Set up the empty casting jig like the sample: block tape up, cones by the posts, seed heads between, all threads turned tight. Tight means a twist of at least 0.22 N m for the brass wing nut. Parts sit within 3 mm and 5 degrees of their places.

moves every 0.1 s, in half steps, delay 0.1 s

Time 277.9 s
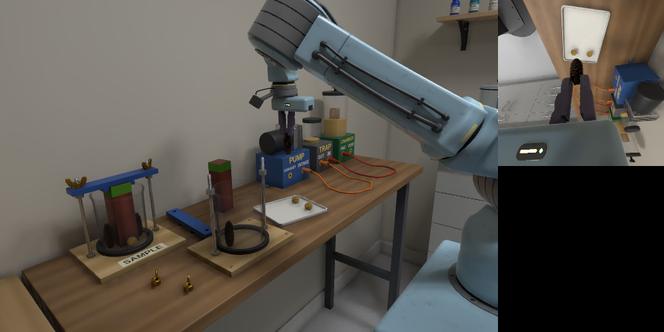C516 R522540469501600503428499570013e515486387

R475436465504570500500e484508466
R461454446504572500500e474520448
R451470431503570502500e469530437
R447490423503570502500
R445508422504570500500
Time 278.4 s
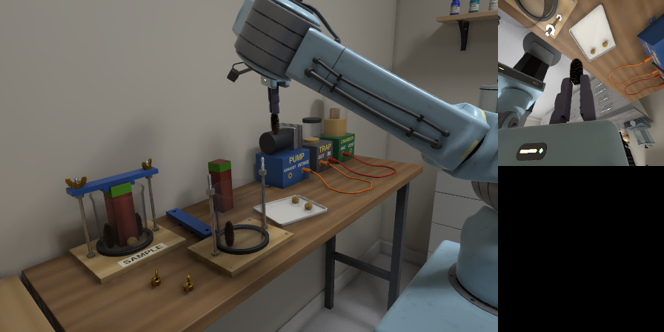C516 R512526456503600505488495599013e510490375

R450530430504570500500
R454550435504568500500
R461570442506568502500
R464582449505566503500e465620459
R476580463503552502500
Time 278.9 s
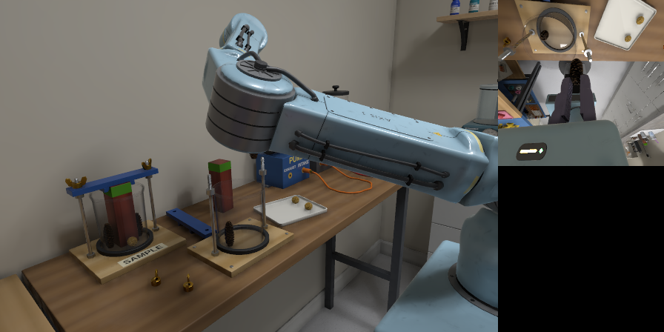C516 R500538437506600507552491585013e499511358

R487572480502532501500
R495566492502516501500
R500558500
R505542503
R503526502
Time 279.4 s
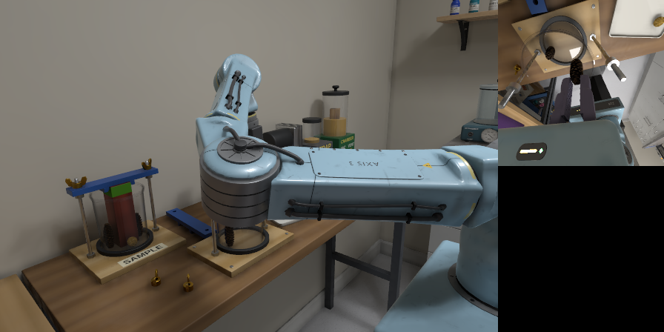C516 R497557434507599507569490572013e495534354

R502512501
R500506500
hold
R500500500
hold
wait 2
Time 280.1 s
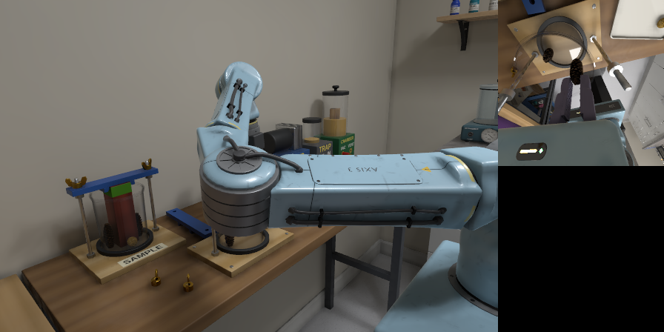C516 R497559434507600507569490572013e495538354

R501520503
R502542504
R502552504502500501500
R502550504
R501544503501500503500
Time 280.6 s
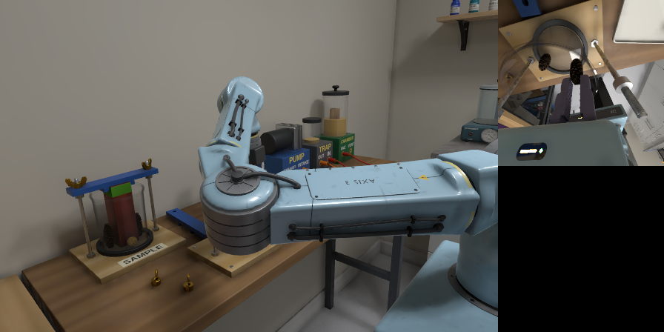C516 R498568435506599508569490572013e495544354

R501538503e503542502
R502534501
R500530500
R500524500
R500518500
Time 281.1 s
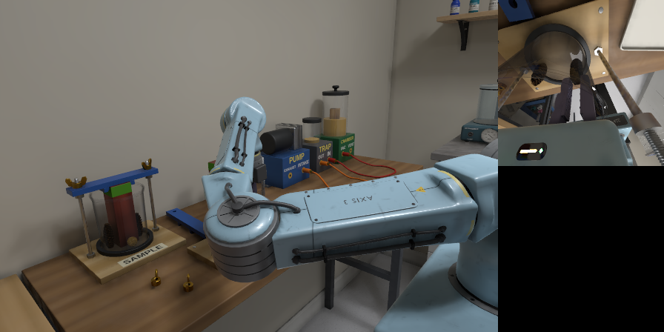C516 R498578435505600508569491572013e496555355

R500512500
hold
R498502499
hold
R500502500
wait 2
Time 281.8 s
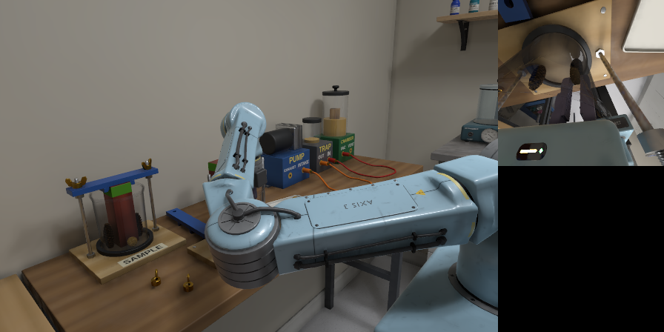C516 R498580435505600508569491572013e496557355

hold
R500500500500500500510
R500500500500500500504
hold
hold
hold
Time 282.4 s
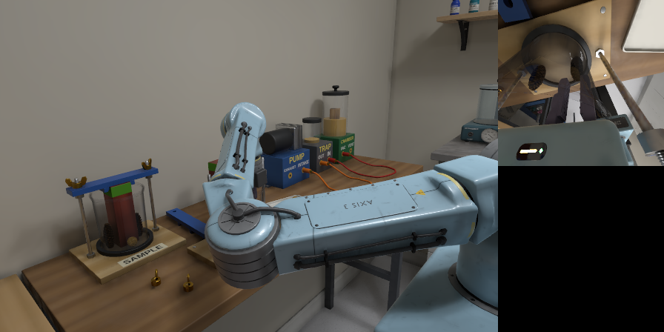C516 R498580435505600508569491572017e496557355

hold
hold
hold
hold
hold
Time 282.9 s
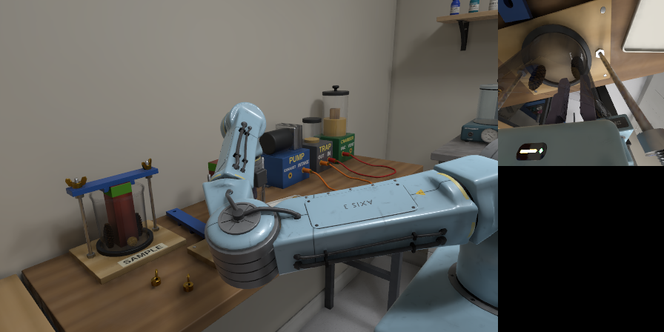C516 R498580435505600508569491572017e496557355

hold
R500498500
R500480500
R498456499
R495434497
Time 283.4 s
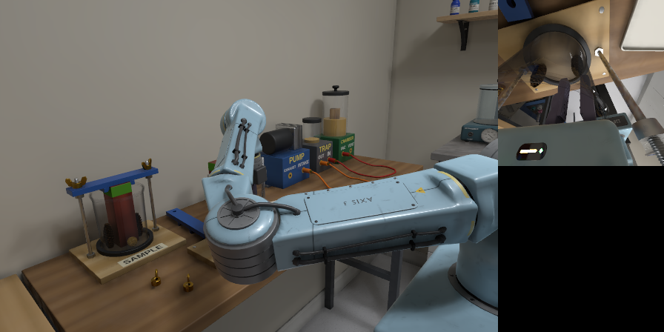C516 R498578435505600508569490572017e496556355

R493422496500498500500
R490422501500486500500
R487432509498470499540
R485452519497450498540e502438511
R483470527497436498540
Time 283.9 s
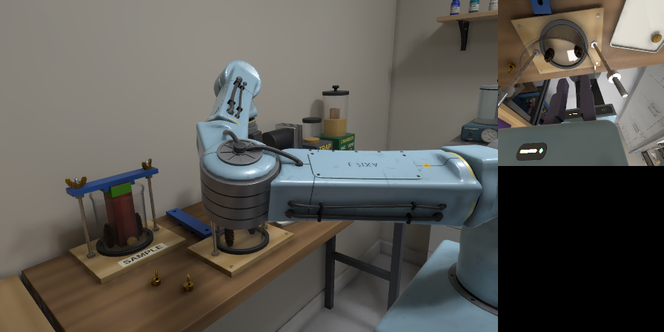C516 R495557436504600508556491583024e495535355

R480478532498430499538
R480478532499428497500
R480480532499428497500
R480482532498428499500e511454528
R480486535499430497500
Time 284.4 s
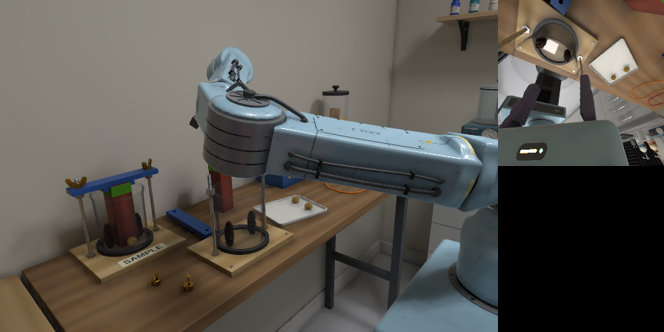C516 R490551444501600508491492599068e497520360

R479490536501430498500
R477490535501428498500
R480494535501430498500e512468534
R477498535501430498500e512474536
R476500537502428497500e513476539
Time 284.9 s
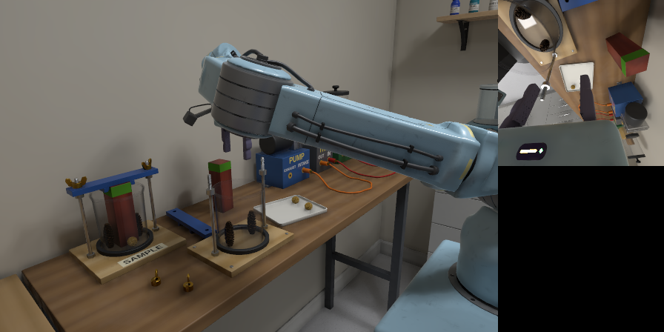C516 R484549454498600508431492572068e500509370

R479502536504428498500e514478537
R479506536504428498500e515480540
R478508534504430498500e515484540
R478510534504430498500e515488540
R478514534506430499500e513492539
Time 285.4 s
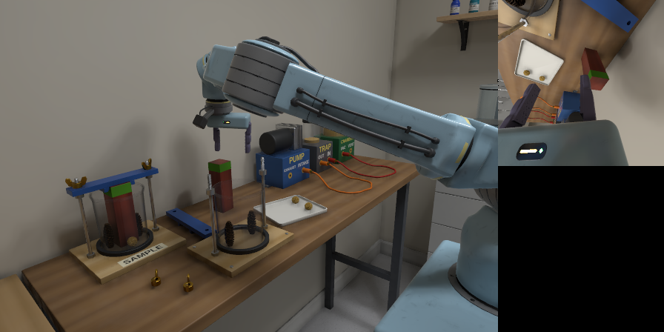C516 R478550464495599508401494511068e504504381

R481516533506430499500e513494539
R482520531506430499500e511500538
R481522530507430497500
R481524530507432497500
R483520527506438499500
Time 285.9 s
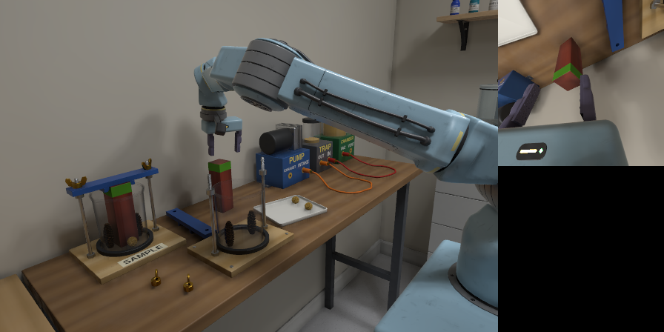C516 R472556473491599509416497446068e508503392

R489514521506454499500
R492508512503474499500
R497504505503486499500
hold
R498500499500498500500
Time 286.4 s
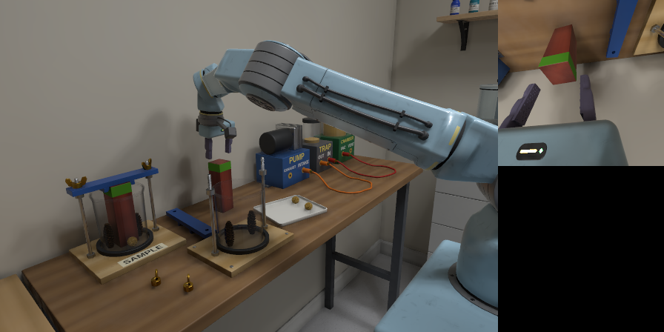C516 R470559477489599509437500422068e510504399

hold
hold
hold
hold
R502518504500502500500
R503536507500504500500e490524501
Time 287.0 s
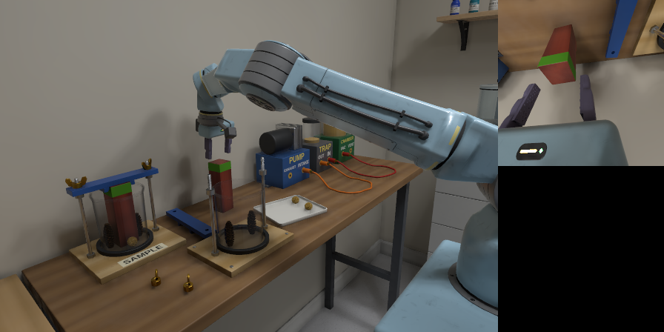C516 R470559477489599509437500422068e510504399

R502544508
R503542507
R505534508
R504526509
R504516509
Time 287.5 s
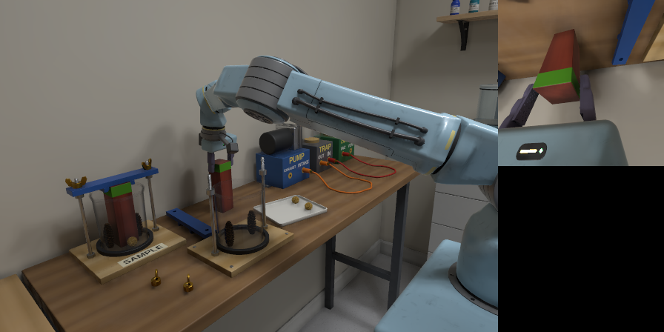C516 R471570479490599509436500423068e508509400

R505508508
hold
R502502501
R500500500500500500473
R500500500
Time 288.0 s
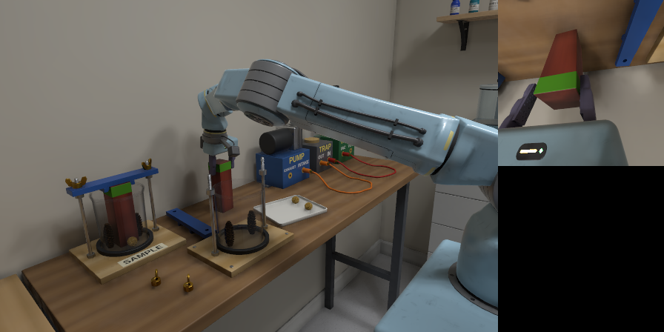C516 R471572480489599509436500423067e508511402

hold
hold
hold
hold
hold
R500500500500500500490
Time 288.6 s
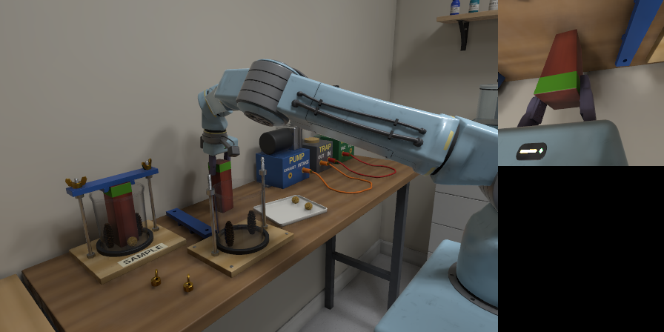C516 R471572480489599509436500423047e509511402

hold
hold
hold
hold
R502476497
R504452490
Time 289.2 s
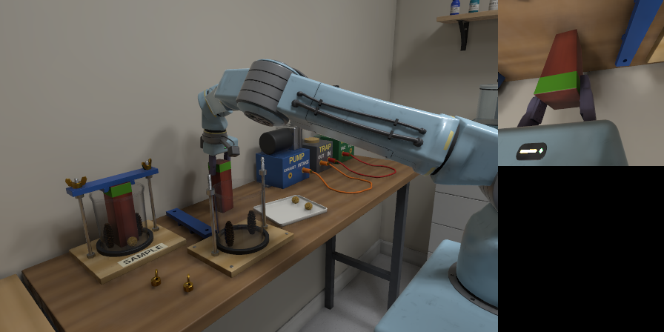C516 R471572481489599509436500423046e509511402

R509430470502502501500e502454463
R512420451e501442443
R515414439500502500500e506434435
R519414441
R517416440501502498500
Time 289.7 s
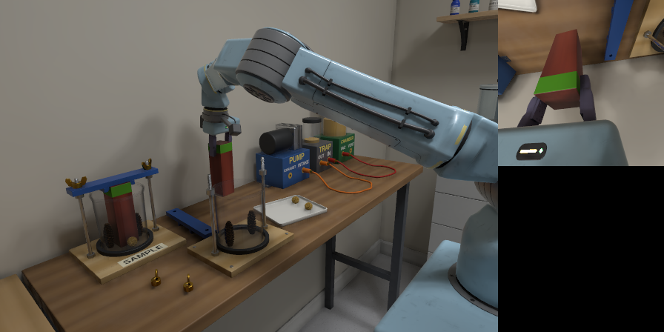C516 R474553471489599509435500424046e510497391

R518416438501504498500
R520422432e520444435
R522428429500502500500e522448429
R523448415500502500500e524452418
R527472406
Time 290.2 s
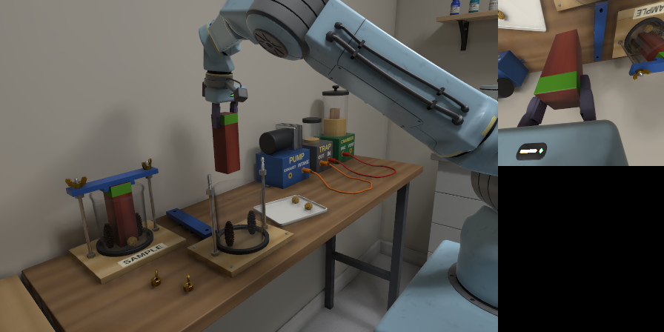C516 R480532453489599510433500426046e516481372

R527492401498502499500
R527506401499504497500
R525512412e521488411
R520518427500502500500
R511542460
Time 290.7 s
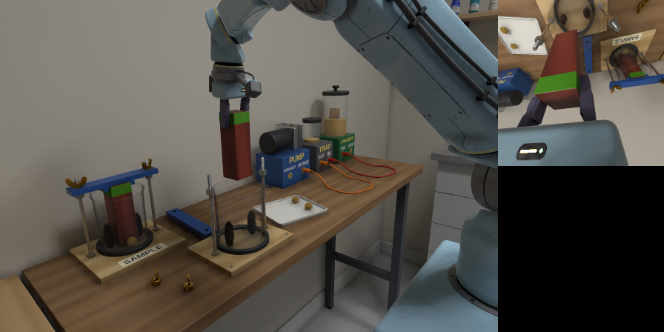C516 R487530428490599510431500427046e523472348

R503568488
R498574499e471534493
R500562500
R501542498
R502522501
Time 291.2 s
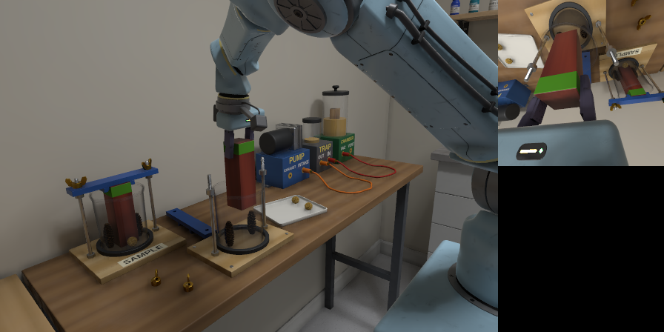C516 R488544423490599509431499428046e519478342

R500508500
R500504500
hold
hold
hold
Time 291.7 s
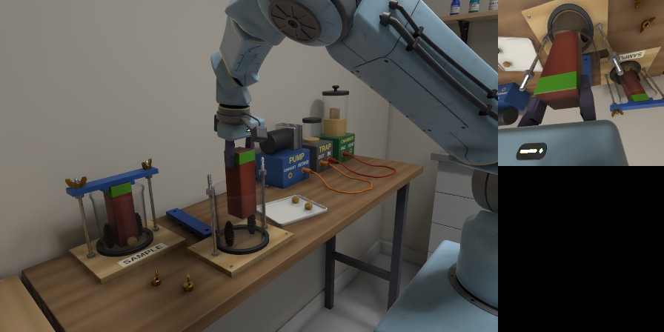C516 R488549423490599509431500428046e518479342

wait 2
R503514499
R504532500501498498500
R502538501
R502536501e483524501
R501538498
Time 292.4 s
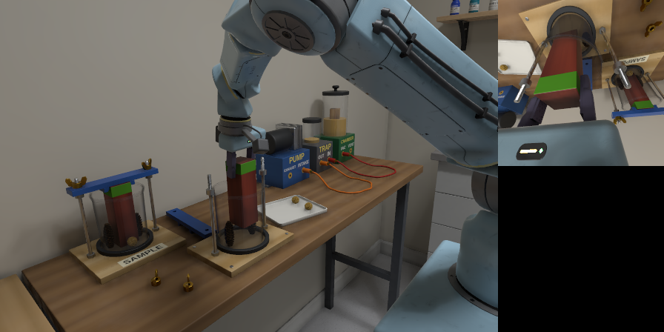C516 R489556423490599510431500427046e516482343

R500538500
R500532500
R500526500
R500520500
R502514501
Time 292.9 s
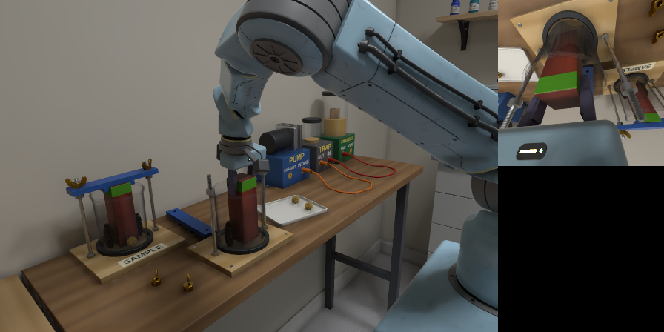C516 R489565423490599510431500427046e512487343

R500506500
hold
hold
R500502500500500500512
hold
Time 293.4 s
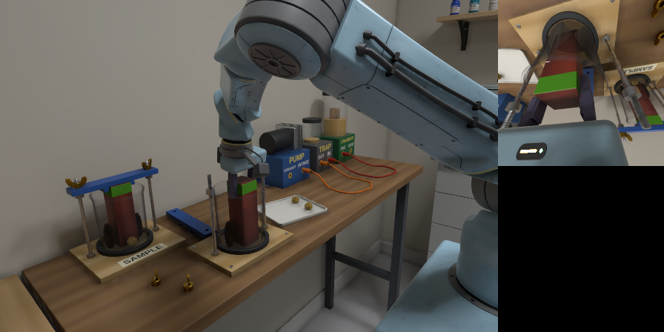C516 R489567423490599510431500427046e512488343

R500502500
hold
R499500497
R494500494
R494500494
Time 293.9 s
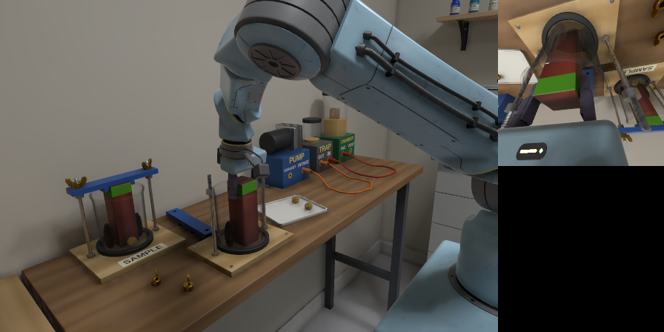C516 R489567422490599510431500427058e512488343

hold
R500500500
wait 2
R500470500e507488497
R503444502500500500476e518472497
R521438508501498503500e528458504
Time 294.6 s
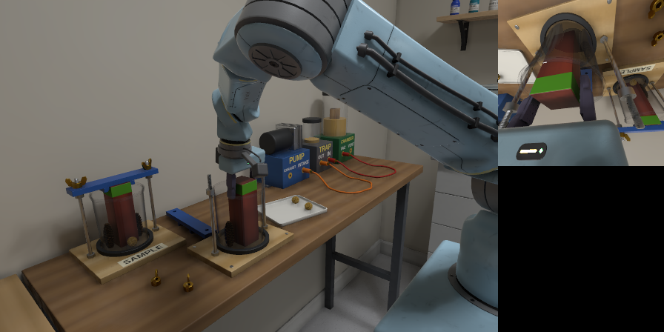C516 R488565422490599510431500427058e512487342

R542450520501494506500e532454513
R568472534503492507500
R588494544505490508500
R595504551505488510500e534450558
R595508556507486512500e536454570
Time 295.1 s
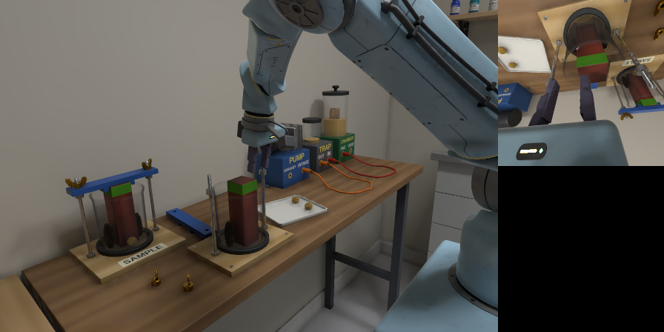C516 R502554429485598511436499423034e521474348

R587516560507486512500e534462584
R582522569509484513500e533472597
R572530577510484514500e528486608
R562536582510484514500e522500614
R555542585510484514500e519514619
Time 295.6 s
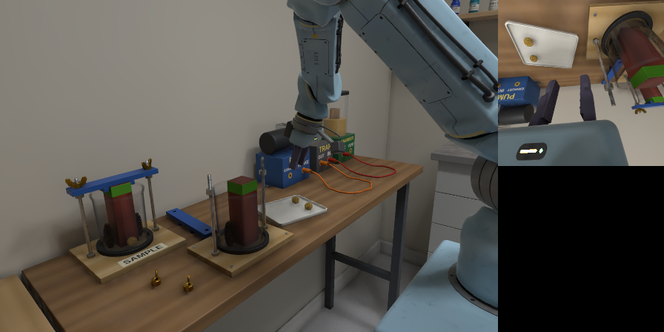C516 R526560447471594515447497415034e530465373

R552548583510484514500e516528620
R544566568510486511500e509544612
R533582552508490510500e499558602
R523586531506494506500
R514576516
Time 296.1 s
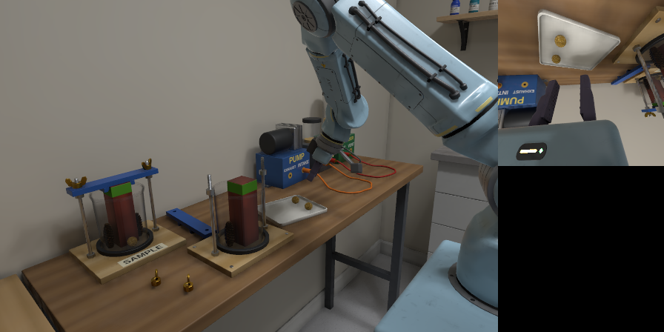C516 R538576467458589518459499409034e533475404

R506552506
R503530502
R502514501
R500506500
hold
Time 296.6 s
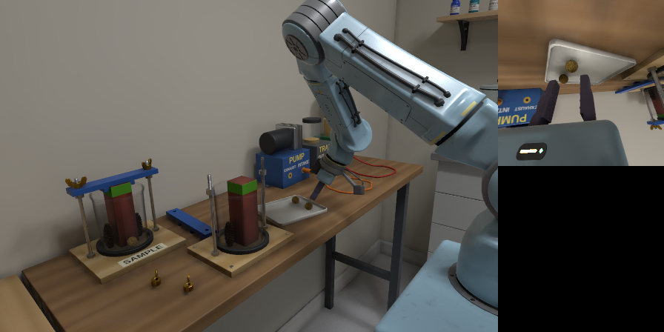C516 R541589469457588519460500408034e531484413

hold
hold
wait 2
R492516505500498500496
R486532510
R484536511
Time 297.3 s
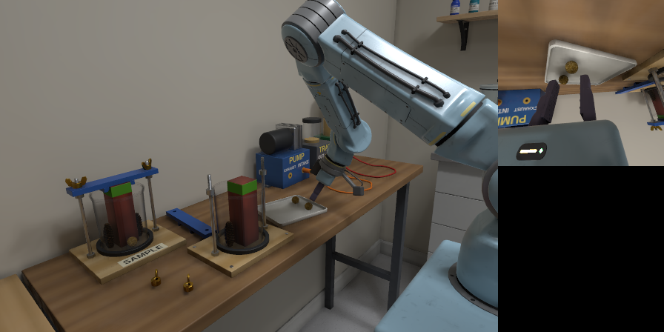C516 R540590470457588519461500408034e530486414

R486530510
R492522509
R496512507
R498504503
hold
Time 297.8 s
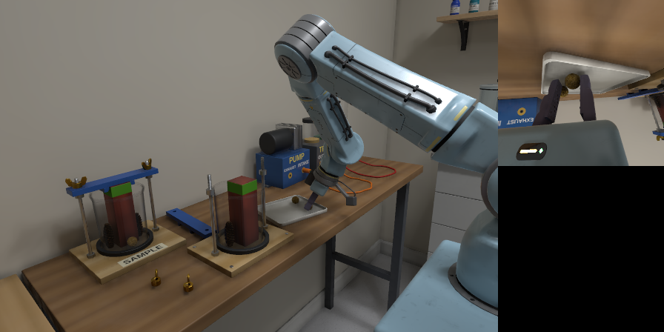C516 R537597472457589518461500408030e527492417

hold
R500500500502500501488
hold
hold
hold
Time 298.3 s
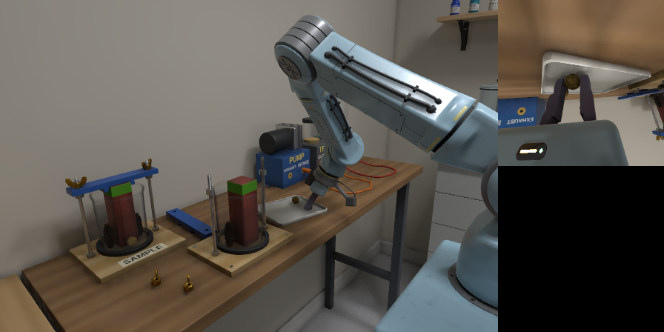C516 R537597472457588519461501408021e527493417

R500500500500500500495
hold
hold
hold
R499476497498500499500
R497452493497502498500e504464472
